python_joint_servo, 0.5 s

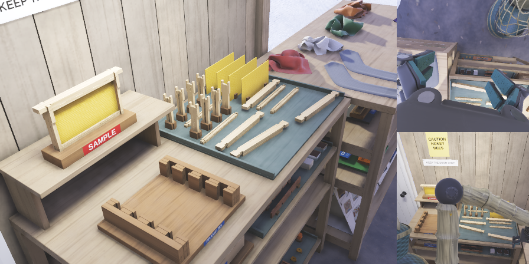R joints 153 -10 -54 119 34 -57 -69, 492 -542 1142, 1 0 -100, 0 100 0, 112. Torso joints 612. Base. Camera 73 722 1614, 64 -54 -55, -67 -74 -5
arm.servo_j([2.667, -0.179, -0.936, 2.074, 0.588, -0.990, -1.202])
arm.gripper.move(0.112)
torso.move(0.612)
base.move(0.000, 0.000, 0.000)

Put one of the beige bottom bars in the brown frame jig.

arm.servo_j([2.667, -0.182, -0.934, 2.074, 0.588, -0.991, -1.200])
base.move(0.102, 0.008, 0.157)
